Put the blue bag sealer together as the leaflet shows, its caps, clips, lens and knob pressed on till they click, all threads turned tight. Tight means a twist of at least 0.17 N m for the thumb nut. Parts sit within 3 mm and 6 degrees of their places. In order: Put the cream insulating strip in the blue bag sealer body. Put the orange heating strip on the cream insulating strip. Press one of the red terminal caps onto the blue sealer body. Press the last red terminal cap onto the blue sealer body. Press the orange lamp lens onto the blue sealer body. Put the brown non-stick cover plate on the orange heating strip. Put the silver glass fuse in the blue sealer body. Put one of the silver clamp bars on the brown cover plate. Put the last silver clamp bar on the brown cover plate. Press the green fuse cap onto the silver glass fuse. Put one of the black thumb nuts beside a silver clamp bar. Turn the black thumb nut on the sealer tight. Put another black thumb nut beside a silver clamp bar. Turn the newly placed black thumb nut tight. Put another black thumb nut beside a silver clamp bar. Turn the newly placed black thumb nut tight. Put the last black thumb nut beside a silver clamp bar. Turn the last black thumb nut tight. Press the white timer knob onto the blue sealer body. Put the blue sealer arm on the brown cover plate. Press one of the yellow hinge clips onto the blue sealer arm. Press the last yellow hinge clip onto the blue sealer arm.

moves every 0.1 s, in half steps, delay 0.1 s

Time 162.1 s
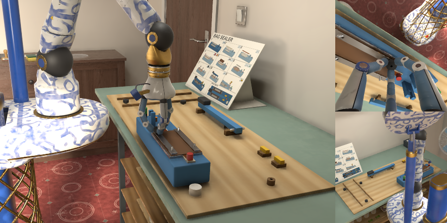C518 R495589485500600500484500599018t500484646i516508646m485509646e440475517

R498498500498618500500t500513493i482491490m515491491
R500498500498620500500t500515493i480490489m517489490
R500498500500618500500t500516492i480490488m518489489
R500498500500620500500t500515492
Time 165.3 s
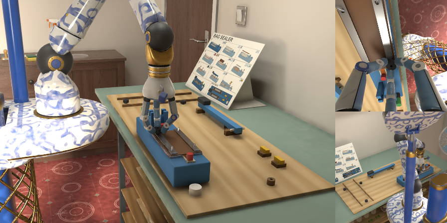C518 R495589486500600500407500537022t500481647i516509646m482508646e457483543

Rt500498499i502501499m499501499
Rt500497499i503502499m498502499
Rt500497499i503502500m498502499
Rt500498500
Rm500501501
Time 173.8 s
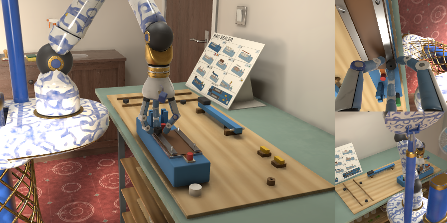C518 R495589486500600500407500537032t500476647i521512646m479512646e457482543

R501462504500498500500
R503442524500486500500
R507434548500468500500m499500500
R507444582500444502500
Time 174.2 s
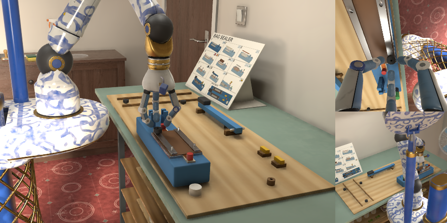C518 R495581489501600500405501530034t500475647i522512646m478513646e448478545

R507462608500426502500
R505482624500416502500
R502496629502410502500
R496508630502408502500
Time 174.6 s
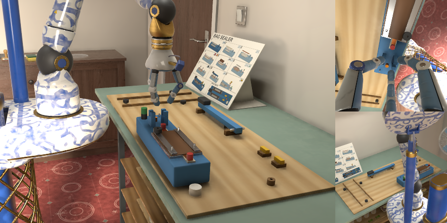C518 R497574511500600499402500478035t500475647i522513646m478513646e432472544

R490514629502408500500
R483520628502410500500
R479524626502408502500
R475528625502408502500
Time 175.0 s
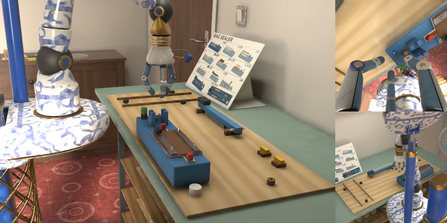C518 R494577537500600499436499423035t500475647i522513646m478513646e426470544

R469528623502408502500
R462528620502408502500
R456530619502408502500
R452532616504410501500
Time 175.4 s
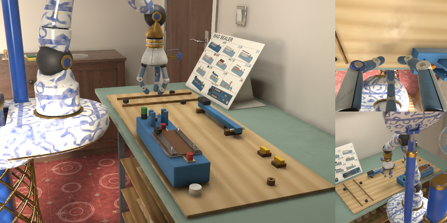C518 R488583563500600499498499400035t500475647i522513646m478513646e425471549

R445532615504410501500
R441530613502410502500
R437532610502410502500
R432532606502410502500
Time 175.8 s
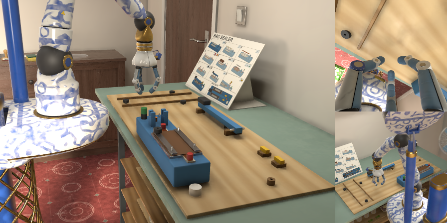C518 R477589587500600499558499419035t500475647i522513646m478513646e425473557

R431534602502414502500
R434532588502424502500
R443528572502438502500e492514542
R457524552502454502500
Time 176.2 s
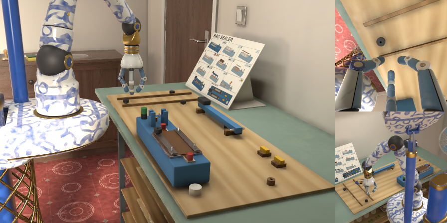C518 R463596606501600499593499464035t500475647i522513646m478513646e424476566

R472520534502472502500
R488512516502488502500
R496504503502496502500
hold
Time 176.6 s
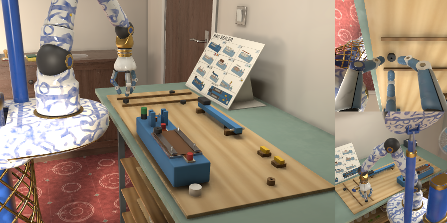C518 R458599613500600499598500481035t500475647i522513646m478513646e424477570

hold
hold
R500510502
R503522504
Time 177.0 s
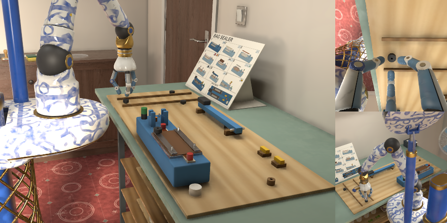C518 R458600612500600500598500482035t500475647i522513646m478513646e424477570

R503530504
R500530500t500503500i498499500m502499500
R500526498t500505500i496498500m504498500
R500518500t500505500
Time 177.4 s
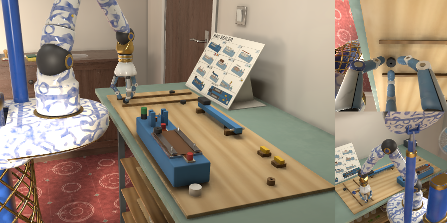C518 R458606613500600500598500482031t500477647i521512646m479512646e426480574

R500510500t500505500i496498500m504498500
Rt500505500i496498500m504498500
Rt500505500i496498500m504498500
Rt500505500i496498500m504498500
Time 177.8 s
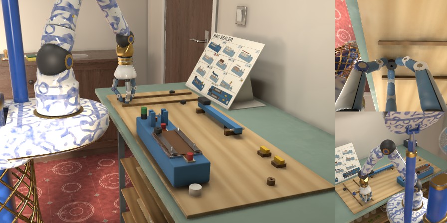C518 R458607613500600500598500482021t500483647i516510647m483510647e426480575

Rt500502499i498498499m503498499
Rt500507496i492495495m509494495
Rt500511494i486491492m515491492
Rt500513493i484491491m516490490
Rt500512494i485492492
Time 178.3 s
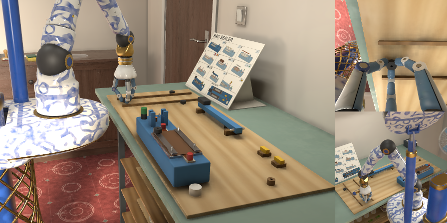C518 R458607613500600500598500482018t500484646i515508646m484509646e426480575

hold
R500496500
R502484498
R505472493500496500500
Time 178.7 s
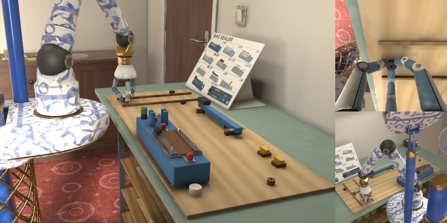C518 R459607613500600500598500482018t500484646i515508646m484509646e426480574

R516462471500488500500
R531456447500478500500
R548452421500466500500
R557454405500458500500
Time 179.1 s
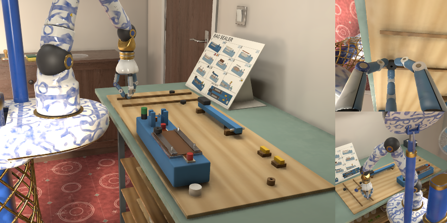C518 R463599605500600500600500493018t500484646i515508646m484509646e426475563

R560460395498452500500
R561464388498450500500
R561466387498450500500
R559468385498452500500
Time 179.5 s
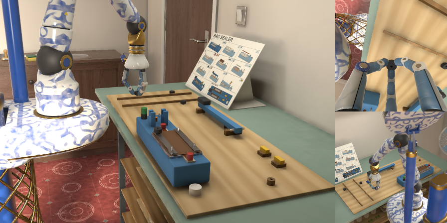C518 R475590583500600501596500527018t500484646i515508646m484509646e426471549

R557470385498450500500i485494492
R557472385498450500500
R556472383498450500500
R554472381498450500500
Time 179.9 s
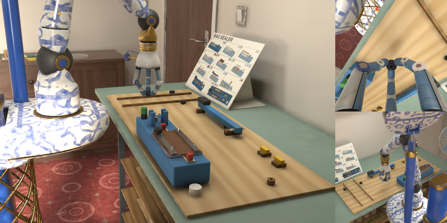C518 R487584559500600501581500559018t500484646i515509646m484509646e426470542

R552474380498450498500
R552474380498450498500
R550476378498450500500
R548476378498450500500
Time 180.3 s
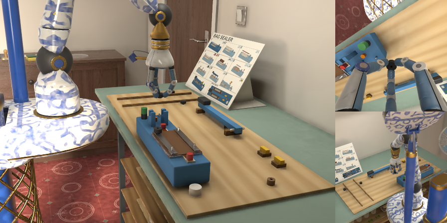C518 R497578535500600501555499583018t500484646i514509645m484509646e431471539

R547478376500450500500
R545480377500450498500e553516491
R543482375498448498500
R541486375498448498500
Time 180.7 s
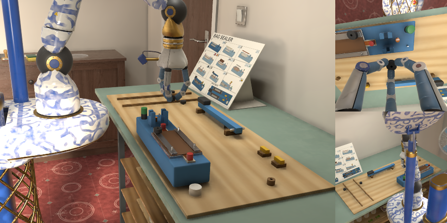C518 R506574509500600501522499598018t500484646i514509645m484509646e442474536

R539492373498450500500
R537498374498450498500
R537508374500450498500
R533518376500452498500
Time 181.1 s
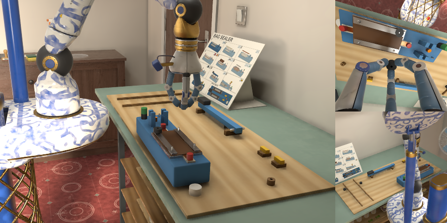C518 R514572483500600500486499599018t500484646i514509645m484509646e455481526

R528538395500460498500
R520550423498470498500
R512550454498482498500
R505540479498492498500
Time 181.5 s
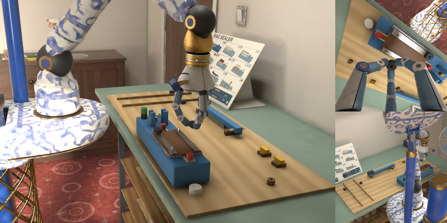C518 R519580463499600501460499592018t500484646i514509645m484509646e464490515

R501524496
hold
hold
R502500500
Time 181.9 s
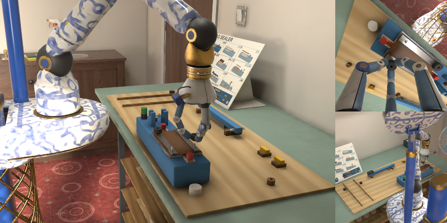C518 R519584462500600500458500591018t500484646i514509645m484509646e465491514

Ri486492493m517491491
hold
hold
R498508500
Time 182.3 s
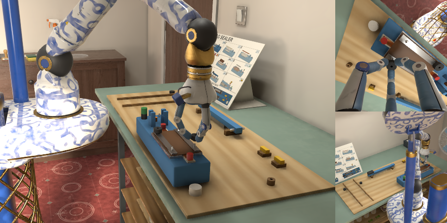C518 R519584462500600500459500591018t500484646i515509646m484509646e465491514

R498516498
R500518498
R500514500
hold
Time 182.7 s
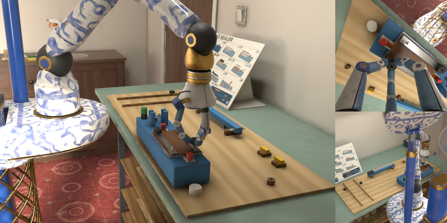C518 R519588462500600500459500591018t500484646i515509646m484509646e466492513

R500502500
hold
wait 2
R500504500t500514493i482492490m519489488e505504505
R500506500500508500500i482491490m520489488
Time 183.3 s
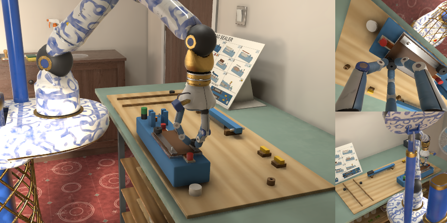C518 R519588462500600500459500591018t500485646i515509646m484509646e466492514

R500506500500546500500
R500502500500590500500i481491489m520488488
R498502500500614500500
R498502500498620500500e520512528
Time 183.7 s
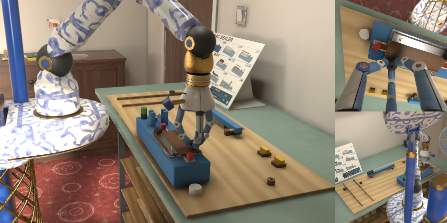C518 R519589462500600500510500599017t500485646i515508646m485510646e468493516

R498502502498620500500
R500502502500620500500
R500502502500620500500e524516525
R500502502500620502500
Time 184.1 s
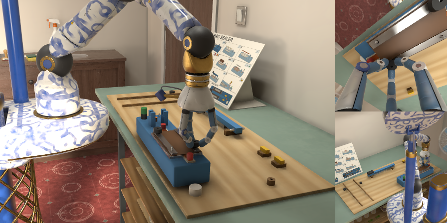C518 R519589462501600500582500557017t500485646i515508646m485510646e472496522

R502502502500620502500i480493489m519487488
R502502502500620500500e522522525
R502502502498620500500
R502502500500620500500
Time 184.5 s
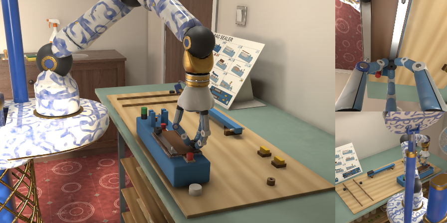C518 R519589463500600500597500474017t500485646i515508645m485509646e477500527

R502502500500618500500e521526521
R502502500500620500500
R502502500498620500500
R502502500500620500500e521528519
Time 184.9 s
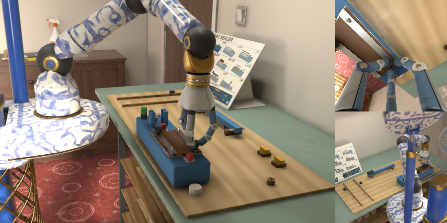C518 R519589463500600500544500410017t500485646i515508645m484509646e481505532

R502502498500620500500
R502502498500618500500
R502502498498620500500e518530516
R502500498500620500500
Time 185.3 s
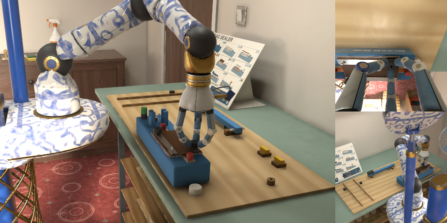C518 R519589462500600500460500408017t500485646i514508645m484509646e485511535

R502500498500618500500e518532512
R500502498500618500500
R500502498498620502500
R500502498498620500500e513530508
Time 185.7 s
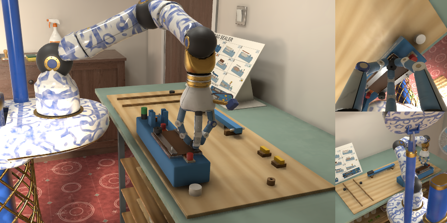C518 R519589462500600500405500470017t500485646i514509645m484509646e488517537

R500500498498620500500
R500500498500612500500
R500500498500572500500e508518503
R500502500500528500500
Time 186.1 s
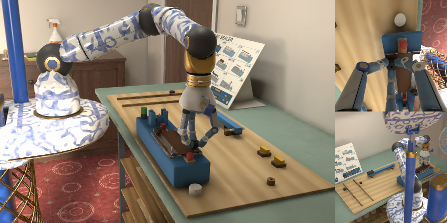C518 R519589462500600500409500541017t500485646i514509645m484509646e490521538

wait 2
Rt499510495i486494493m516491491
Rt500504499i495498498m506497498
Rt500499500i501500500m499500500
Rt500499500i501501500m499500500
Rt500498500i501501500m499501500
Rt500498500i501501500m498501500
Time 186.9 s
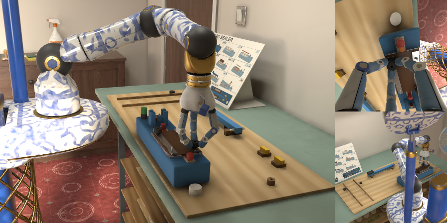C518 R519589462500600500410500543021t500483646i516510646m482510646e490522538

R500500500t500496500i502501500m497501500
Rt500497500i502501500
Rm499500500
Rt500498500
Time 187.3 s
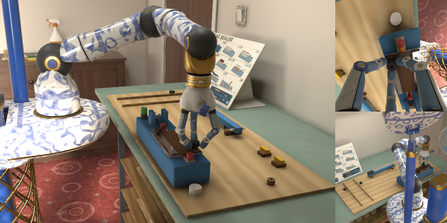C518 R519589462500600500410500543027t500480646i518511646m480511646e490522538

R500500500500492500500t500498500i501500500
R500500500500452500500t500498500i502500500
R500498500500408500500t500498500
R498498500500386500500m500501500e489474493
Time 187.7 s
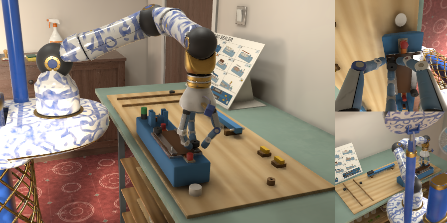C518 R519589462500600500401500511029t500477646i520511646m480511646e489519537

R498498500500382500500
R500498500500380500500e489476493
R500498500502380500500
R498500502502382500500
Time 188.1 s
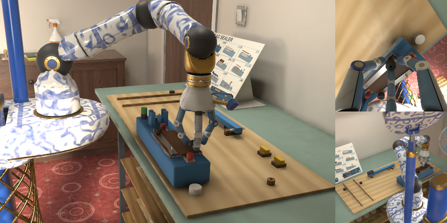C518 R519589462500600500427500432031t500476646i520511646m480512646e486514536

R498498500500382500500e484474490
R498498500500380500500
R500500502500380500500
R500498500502380500500e484474484
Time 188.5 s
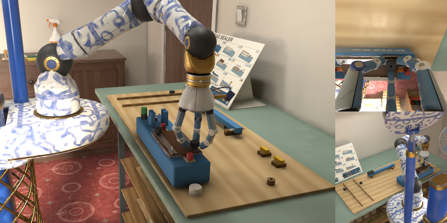C518 R519589462500600500504500400031t500476646i520511646m480512646e483508533

R500498500502382500500
R500498500500382500500
R500498498500382500500e481476482
R500498500500380500500
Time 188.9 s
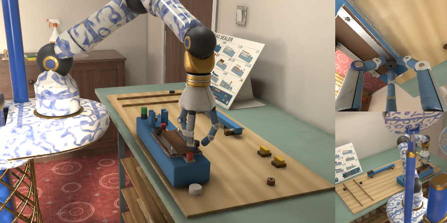C518 R519589462500600500578500437031t500476646i520511646m480512646e479503529

R500500500502380500500
R500500500502380500500e481480478
R500498500500382500500
R500498500500382500500
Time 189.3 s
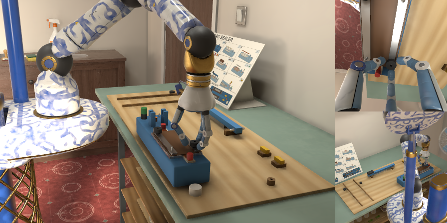C518 R519589462500600500598500518031t500476646i520511646m480512646e475498525

R498498500500382500500
R500500500500380500500e483486478
R500500502502380500500
R500500500502380500500
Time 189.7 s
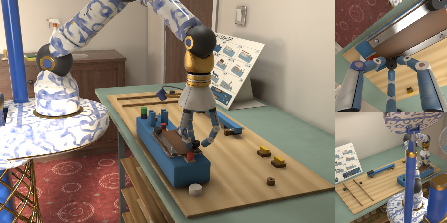C518 R519589462500600500550500586031t500476646i520511646m480512646e471495520

R500498498500382500500t500502500i499499500m502498500
R500498500500382500500t500504500i497498500m504497500e483490482
R500498502500388500500
R500498500500428500500t500504500i497499500m504498500
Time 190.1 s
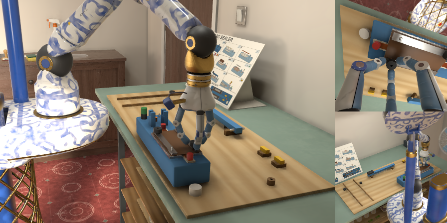C518 R519589462500600500470500595025t500480646i518510646m483510646e467493515

Rt500504500i496498500m504498500
Rt500504500m504498500
Rt500499500i500501500m501500499
Rt500505497i493496496m508495495
R500500500500508500500t500511494i485492492m516491491
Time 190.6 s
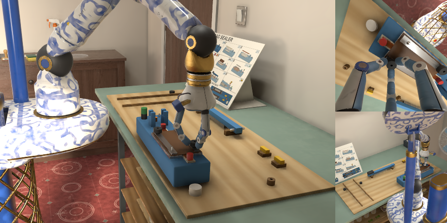C518 R519588462500600500458500591022t500481647i517510647m484509647e466492514

R500500500500548500500t500516492i480489488m520488487
R500500500500590500500i481490489m519489488
R500500500500614500500e520510526
R500498500500620500500
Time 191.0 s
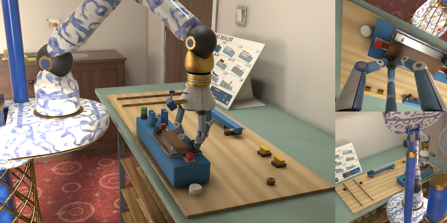C518 R519589462500600500500500600018t500483645i516508645m486509646e469494517

R500498500498620500500m518488489
R500498500498620500500i480493489
R500498502500618500500e520518528
R500498500500618500500
